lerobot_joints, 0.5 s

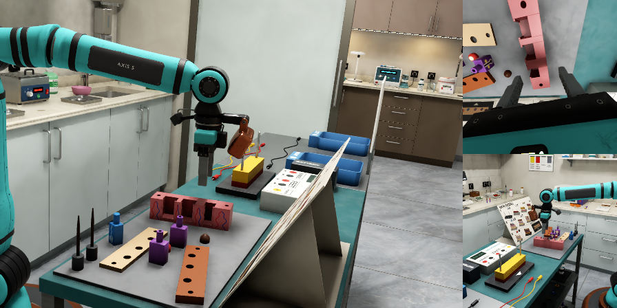R joints -24 -6 104 0 81 4, 548 221 129, 2 1 -100, -35 94 0, 68. Camera 1084 -755 480, -42 87 -25, 88 46 10
{"j1.pos": -24.4, "j2.pos": -6.5, "j3.pos": 104.4, "j4.pos": 0.0, "j5.pos": 80.5, "j6.pos": 4.2, "grip.pos": 62}

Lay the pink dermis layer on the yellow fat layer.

{"j1.pos": -23.6, "j2.pos": -6.1, "j3.pos": 104.8, "j4.pos": -0.2, "j5.pos": 81.3, "j6.pos": 6.2, "grip.pos": 62}
